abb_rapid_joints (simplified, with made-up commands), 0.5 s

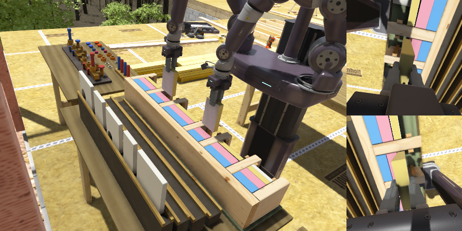R joints 59 30 27 114 -3 9 -145, 218 -457 314, -1 -1 -100, -100 1 1, 23. L joints -60 12 59 87 2 21 148, 222 -95 314, -1 0 -100, 100 0 -1, 23. Torso joints 961. Base. Camera 931 557 841, -50 -67 -55, -83 55 10
T_ROB_R: MoveAbsJ [58.9,29.8,26.9,114.0,-3.2,9.1,-145.3], v10, fine, tool0;
T_ROB_R: g_MoveTo 22.7;
T_ROB_L: MoveAbsJ [-59.7,12.3,59.1,87.3,1.5,21.4,148.4], v10, fine, tool0;
T_ROB_L: g_MoveTo 23.2;
Set_torso [961.2];
Set_base [0.0,0.0,0.0];

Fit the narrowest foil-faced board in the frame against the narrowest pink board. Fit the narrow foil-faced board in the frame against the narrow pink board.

T_ROB_R: MoveAbsJ [59.6,34.2,28.6,111.8,2.9,4.9,-151.8], v60, fine, tool0;
T_ROB_R: g_MoveTo 17.4;
T_ROB_L: MoveAbsJ [-60.0,16.8,60.6,84.7,-0.4,17.9,149.9], v60, fine, tool0;
T_ROB_L: g_MoveTo 17.4;
Set_base [0.0,-0.2,0.0];
